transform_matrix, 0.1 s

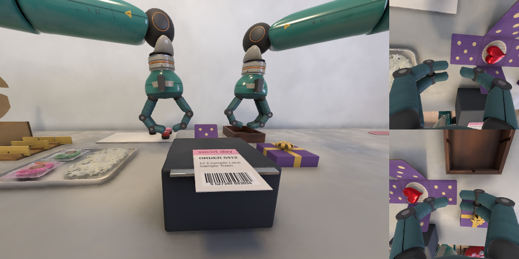R 520 -242 60, 0 5 -100, -11 -99 -5, 19, tips 0 -19 129, 12 17 130, -12 17 130. L 516 -19 60, -1 -6 -100, -13 -99 6, 19, tips 0 19 130, 12 -18 130, -12 -17 130. Base. Camera 179 -18 138, 96 -19 -21, -20 -98 0
right matrix: 0.994 -0.113 0.003 0.520 -0.113 -0.992 0.054 -0.242 -0.003 -0.054 -0.999 0.060; gripper: 0.019; thumb: 0.000 -0.019 0.129; index: 0.012 0.017 0.130; middle: -0.012 0.017 0.130
left matrix: 0.992 -0.126 -0.011 0.516 -0.126 -0.990 -0.062 -0.019 -0.003 0.063 -0.998 0.060; gripper: 0.019; thumb: 0.000 0.019 0.130; index: 0.012 -0.018 0.130; middle: -0.012 -0.017 0.130
base: 0.000 0.000 0.000

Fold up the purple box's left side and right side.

right matrix: 0.994 -0.111 0.004 0.520 -0.111 -0.992 0.055 -0.241 -0.003 -0.055 -0.998 0.060; gripper: 0.024; thumb: 0.000 -0.023 0.129; index: 0.012 0.021 0.130; middle: -0.012 0.021 0.130
left matrix: 0.992 -0.124 -0.009 0.516 -0.125 -0.990 -0.062 -0.018 -0.001 0.062 -0.998 0.060; thumb: 0.000 0.018 0.130; middle: -0.012 -0.017 0.131
